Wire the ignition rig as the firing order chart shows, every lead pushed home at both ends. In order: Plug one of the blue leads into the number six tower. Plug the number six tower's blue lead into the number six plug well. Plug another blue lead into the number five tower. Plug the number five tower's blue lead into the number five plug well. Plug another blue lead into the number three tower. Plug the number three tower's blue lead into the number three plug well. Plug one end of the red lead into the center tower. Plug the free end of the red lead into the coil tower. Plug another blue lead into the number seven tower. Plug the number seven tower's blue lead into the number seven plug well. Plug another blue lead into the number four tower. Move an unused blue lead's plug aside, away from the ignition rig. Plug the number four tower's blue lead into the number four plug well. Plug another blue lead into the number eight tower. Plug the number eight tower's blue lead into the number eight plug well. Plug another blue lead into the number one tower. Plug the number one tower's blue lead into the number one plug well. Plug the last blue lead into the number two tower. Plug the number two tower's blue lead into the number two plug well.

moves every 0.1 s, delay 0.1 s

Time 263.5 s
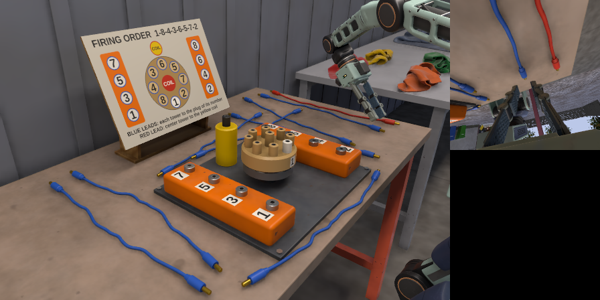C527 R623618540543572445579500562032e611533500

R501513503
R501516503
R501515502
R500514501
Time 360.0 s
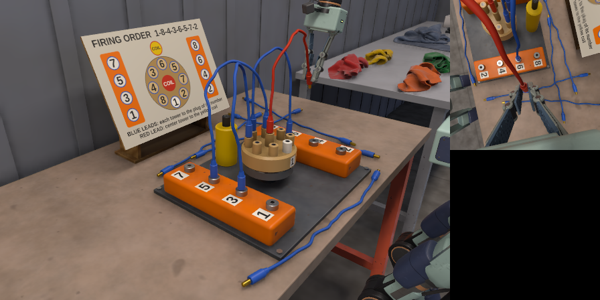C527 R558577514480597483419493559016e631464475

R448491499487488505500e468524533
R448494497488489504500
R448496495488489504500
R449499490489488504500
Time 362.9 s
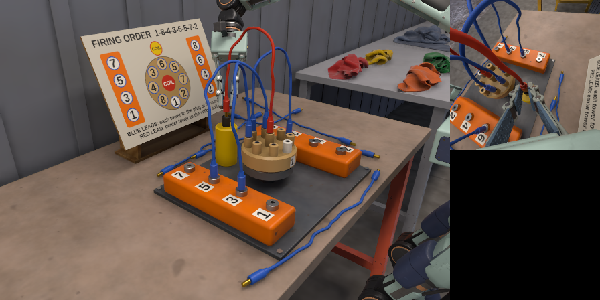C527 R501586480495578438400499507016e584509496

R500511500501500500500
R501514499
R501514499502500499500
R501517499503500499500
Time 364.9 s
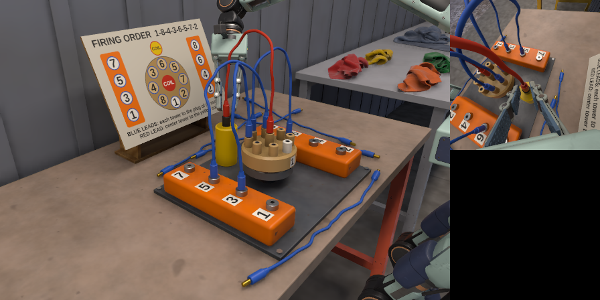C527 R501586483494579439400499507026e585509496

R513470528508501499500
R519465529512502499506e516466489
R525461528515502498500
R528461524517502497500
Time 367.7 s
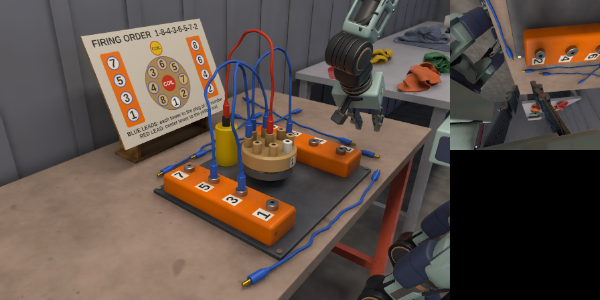C527 R590598464543571556415510552032e605472447

R517543486508499496500e461538471
R513537489506499497500
R507527494503499498500
R503516498
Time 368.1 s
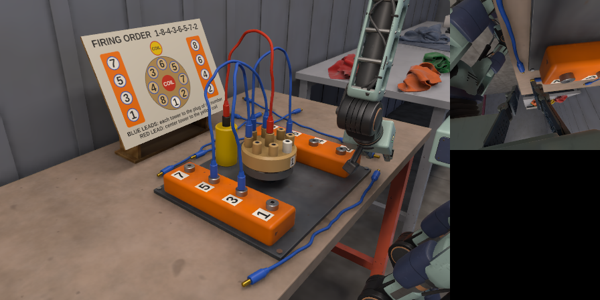C527 R597617458545561565415509551032e585491433

R501506500
R500501500
hold
hold
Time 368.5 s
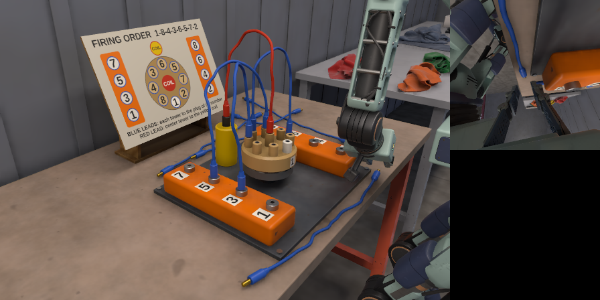C527 R597619458545562564415509551032e584492433

R501506499500501501500
R502512499
R501513499
R501511499
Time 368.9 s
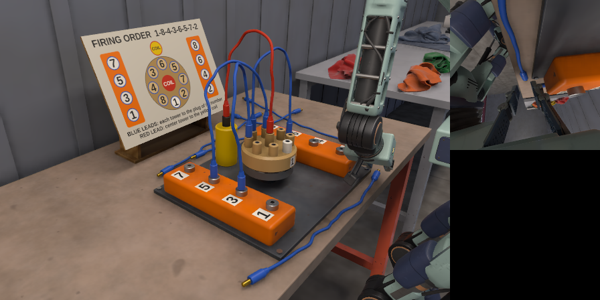C527 R598622458546562564415509552032e583494433

R504509497
R506507496
R505507497
R503508498
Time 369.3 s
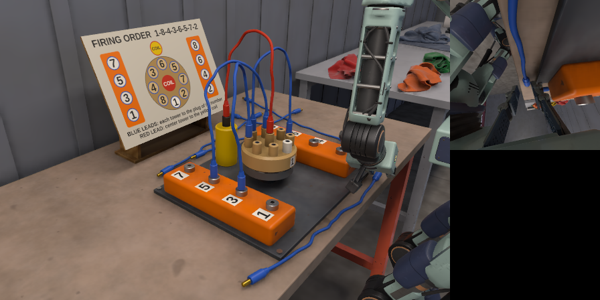C527 R600626456545562564415509552032e581498430

hold
R500502500
hold
R500500500500501500468
hold
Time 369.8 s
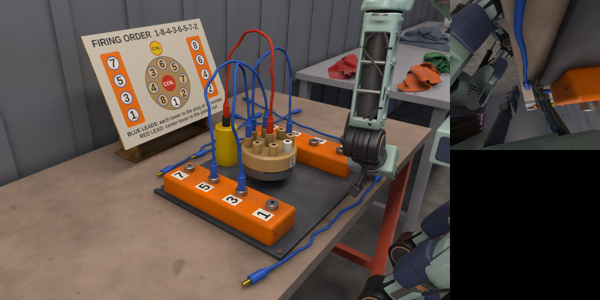C527 R600628456545562564415509552032e580499430

hold
hold
hold
hold
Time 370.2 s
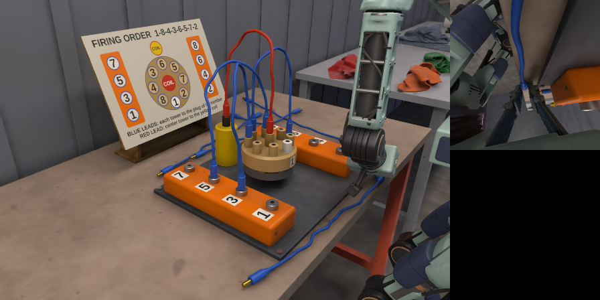C527 R600628456546562564415509553016e580499430

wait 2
R501488500498500501500
R502474500495501502500
R503464504490504502500
R504459510486506502500
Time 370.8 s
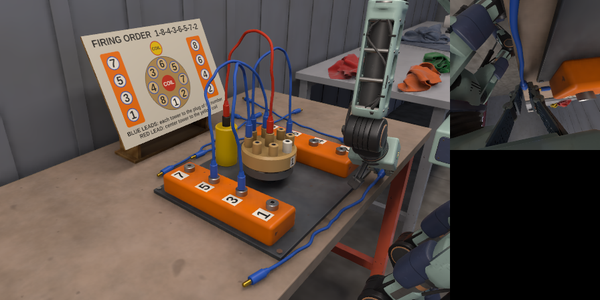C527 R600620456545567559416510553016e588487437

R505460516483507503500
R505464517482506503500
R501468516483505504500
R497471514483505505500
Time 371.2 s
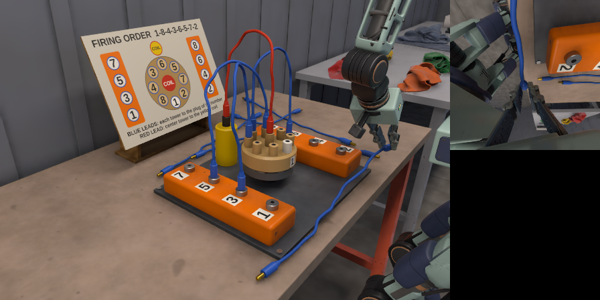C527 R602603463546581536420520556016e613468454

R492476512484504507500
R487480509484502509500
R481484506485502511500
R477487503487502512500
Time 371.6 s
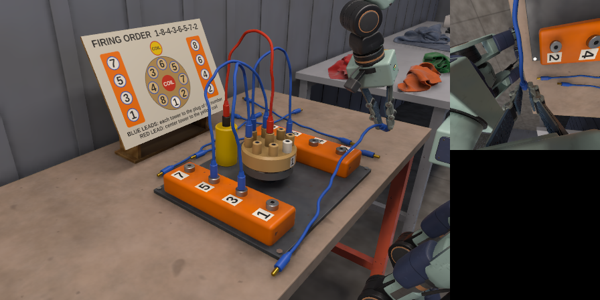C527 R598593468536592512420524555016e631462457

R473491500488502514500
R472494499489503516500
R470495498490504516500
R467496497490504516500
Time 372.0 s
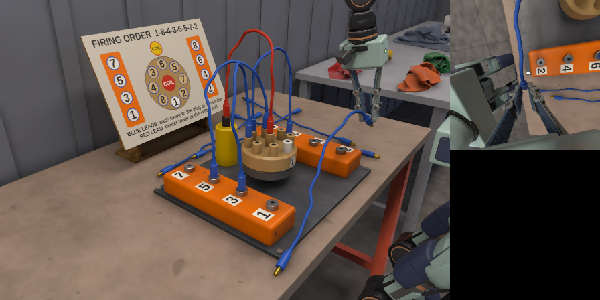C527 R586589468516599494418516555016e637460457

R466497497491506516500
R466497497491507516500
R467497497491509515500
R467497498491510515500
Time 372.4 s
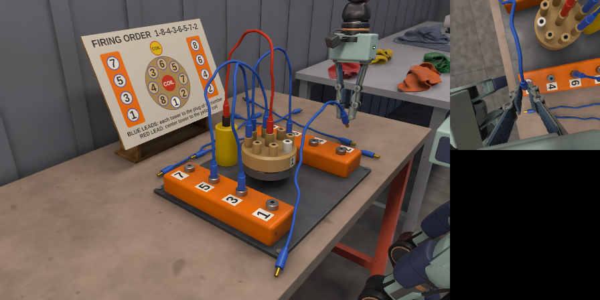C527 R571588466492598480420506560016e638460459

R466496498491511514500
R467495498491512513500
R466496499491512512500
R466497500491513512500
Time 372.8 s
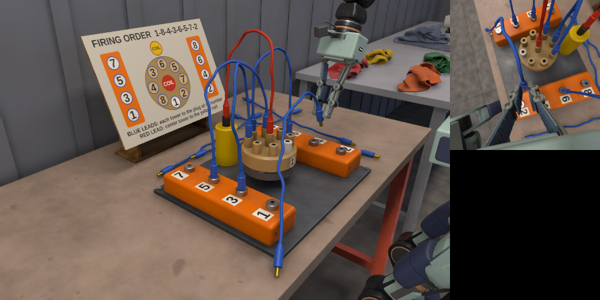C527 R556586466469590471431500573016e635461462

R466498501492513511500
R468500502493512511500
R473503503495509508500
R481505505497505505500
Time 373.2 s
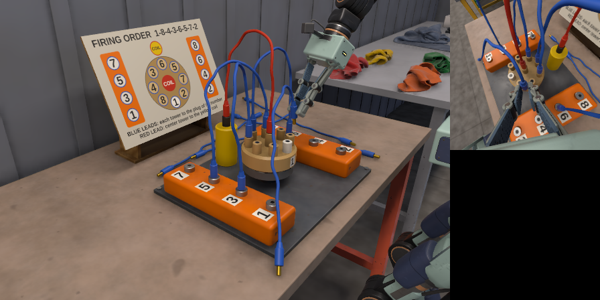C527 R544585466452582468444499583016e631462466

R490504503498502503500
hold
hold
hold
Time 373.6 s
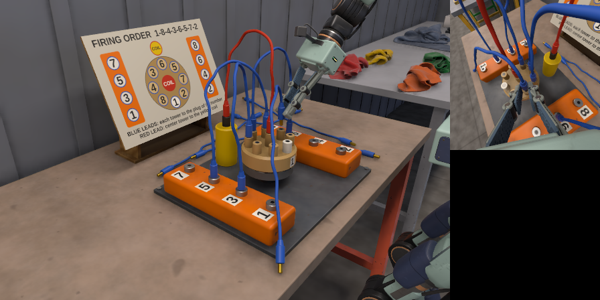C527 R538587468447578468448499585016e628464470

hold
hold
hold
hold
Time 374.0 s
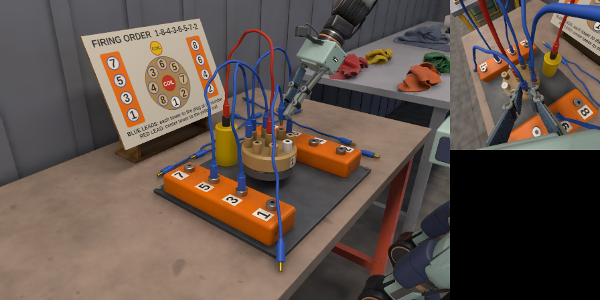C527 R538587468447578468448499585016e628464470

hold
R500500500501501500500
R501501500501502501500
R501502499501502501500
R501502499502501501500
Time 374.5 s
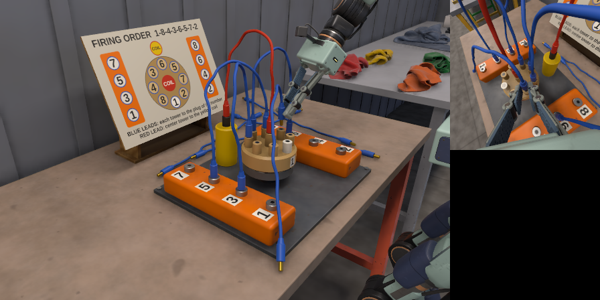C527 R539587468445578470449498586016e628464469

R500502499502501501500
R501503500501502501500
R501505500
R500506500501501501500
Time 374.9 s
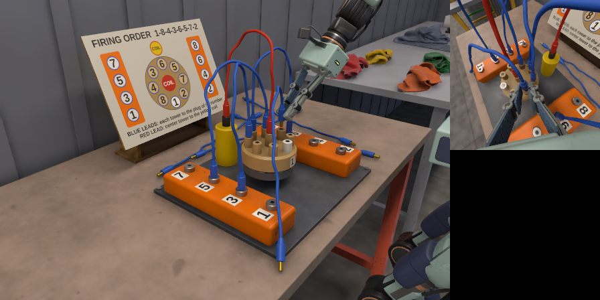C527 R539588467444578473451495587016e628464469

R500506500
R500506500500500500500
hold
R500502500
